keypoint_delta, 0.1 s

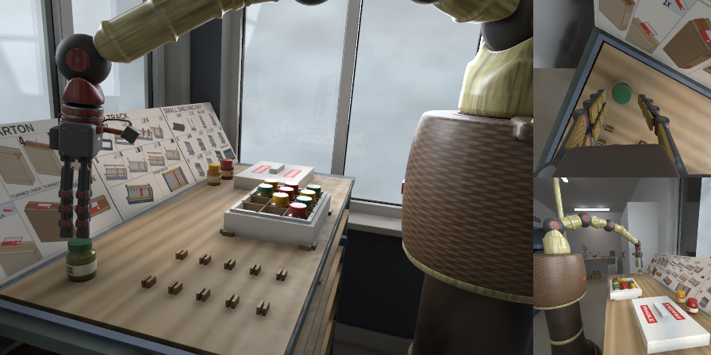R -322 268 652, -8 100 -1, -21 0 98, 60. Base. Camera 395, 1 26 97, 100 -6 0

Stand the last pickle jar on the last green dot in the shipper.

R497527499498499506501501490
